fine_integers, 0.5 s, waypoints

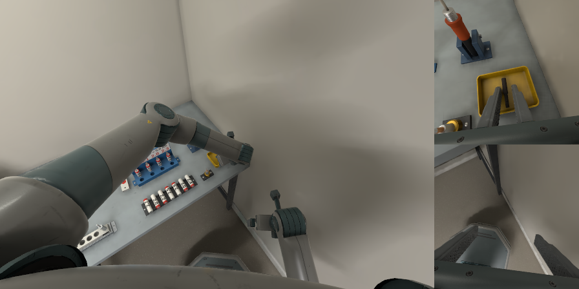R 328 -174 37, 21 1 -98, 5 -100 0, 128. L 646 28 21, 47 33 -82, 58 -82 0, 24. Base. Camera 128 5 825, 59 5 -81, 9 -100 0
32813,-17385,3741,-31151,-832,-3269,12800,64582,2762,2128,-27040,-8570,-8542,2367,0,0,0

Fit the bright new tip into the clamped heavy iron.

32804,-17400,3745,-31161,-832,-3263,12800,64430,2860,6086,-26945,-8767,-8359,2367,-3,-10,0
